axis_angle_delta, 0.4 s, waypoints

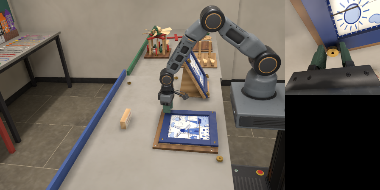R 503 43 45, 0 0 -100, 12 99 0, 35. Base. Camera 344 1138 775, 22 -84 -50, -97 -21 -9

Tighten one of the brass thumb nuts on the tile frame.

position: 0.1 -0.1 0.1; rotation: 0.00 0.00 1.00 55.4
base: 0.0 0.0 -0.1
